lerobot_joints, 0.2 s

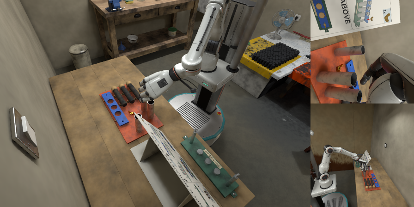R joints -20 15 111 -83 53 37, 656 24 145, 3 -65 -76, 100 5 -1, 31, tips 21 30 177, 22 103 178, 9 62 106, -14 57 93, -30 56 84. Torso joints 466. Base. Camera 1067 513 782, -47 -48 -74, -74 68 3
{"j1.pos": -20.0, "j2.pos": 14.9, "j3.pos": 110.6, "j4.pos": -83.3, "j5.pos": 53.5, "j6.pos": 36.8, "grip.pos": 23, "thumb_x.pos": 21.2, "thumb_y.pos": 30.2, "thumb_z.pos": 176.7, "index_x.pos": 21.8, "index_y.pos": 103.1, "index_z.pos": 178.0, "middle_x.pos": 8.8, "middle_y.pos": 61.7, "middle_z.pos": 105.7, "ring_x.pos": -14.0, "ring_y.pos": 57.2, "ring_z.pos": 93.5, "little_x.pos": -30.3, "little_y.pos": 55.7, "little_z.pos": 84.3, "t1.pos": 465.6, "forward.pos": 0.0, "left.pos": 0.0, "turn_left.pos": 0.0}

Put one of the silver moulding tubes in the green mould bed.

{"j1.pos": -18.4, "j2.pos": 15.7, "j3.pos": 112.5, "j4.pos": -85.7, "j5.pos": 51.0, "j6.pos": 40.5, "grip.pos": 23, "thumb_x.pos": 21.1, "thumb_y.pos": 29.8, "thumb_z.pos": 176.8, "index_x.pos": 21.6, "index_y.pos": 103.3, "index_z.pos": 178.0, "middle_x.pos": 8.7, "middle_y.pos": 61.7, "middle_z.pos": 105.8, "ring_x.pos": -14.1, "ring_y.pos": 57.2, "ring_z.pos": 93.5, "little_x.pos": -29.4, "little_y.pos": 55.4, "little_z.pos": 84.3, "t1.pos": 465.7, "forward.pos": 0.0, "left.pos": 0.0, "turn_left.pos": 0.0}
